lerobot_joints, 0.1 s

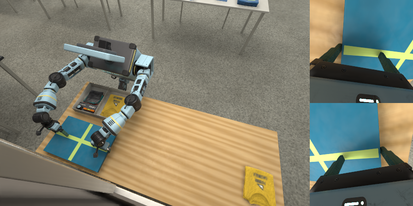R joints 127 19 -101 42 110 -77 20, 717 -199 43, 9 22 -97, 2 -98 -22, 109. L joints 128 13 -106 39 113 -76 24, 716 149 40, 8 -20 -98, -1 -98 20, 110. Torso joints 311. Base. Camera 885 636 1136, -50 -19 -84, -33 94 -2
{"right_j1.pos": 127.3, "right_j2.pos": 19.1, "right_j3.pos": -101.2, "right_j4.pos": 42.1, "right_j5.pos": 109.9, "right_j6.pos": -76.9, "right_j7.pos": 20.2, "right_grip.pos": 99, "left_j1.pos": 128.3, "left_j2.pos": 12.5, "left_j3.pos": -105.6, "left_j4.pos": 39.3, "left_j5.pos": 113.1, "left_j6.pos": -75.9, "left_j7.pos": 23.8, "left_grip.pos": 100, "t1.pos": 310.8, "forward.pos": 0.0, "left.pos": 0.0, "turn_left.pos": 0.0}

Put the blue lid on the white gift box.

{"right_j1.pos": 128.1, "right_j2.pos": 19.0, "right_j3.pos": -100.5, "right_j4.pos": 41.9, "right_j5.pos": 110.2, "right_j6.pos": -77.9, "right_j7.pos": 20.1, "right_grip.pos": 98, "left_j1.pos": 129.1, "left_j2.pos": 12.5, "left_j3.pos": -104.9, "left_j4.pos": 39.2, "left_j5.pos": 113.4, "left_j6.pos": -76.8, "left_j7.pos": 23.7, "left_grip.pos": 100, "t1.pos": 310.9, "forward.pos": -0.2, "left.pos": -0.1, "turn_left.pos": 0.0}
